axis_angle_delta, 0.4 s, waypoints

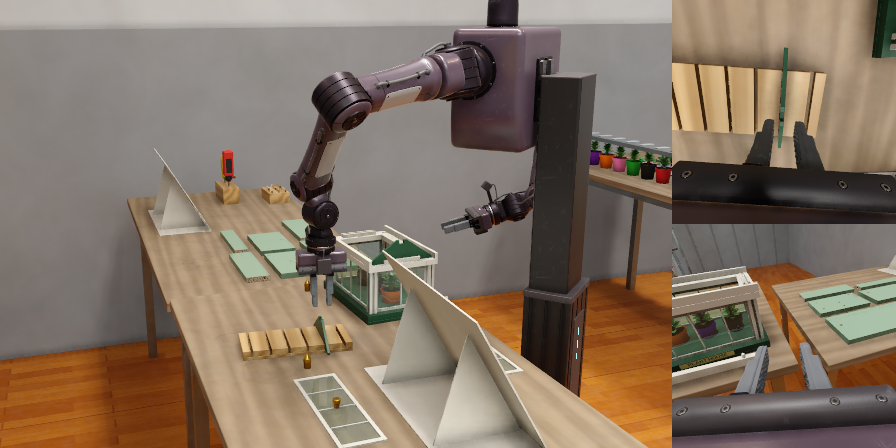R 294 -276 140, 78 56 -26, 59 -81 0, 34. L 329 351 107, -1 0 -100, -73 -68 1, 22. Base. Camera -582 1760 732, 51 -82 -26, -85 -52 -1

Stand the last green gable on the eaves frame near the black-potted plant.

right position: 0.0 0.0 0.0
left position: 0.2 0.1 -6.7; rotation: 0.11 -0.11 0.99 1.1
base: 0.0 0.0 0.0
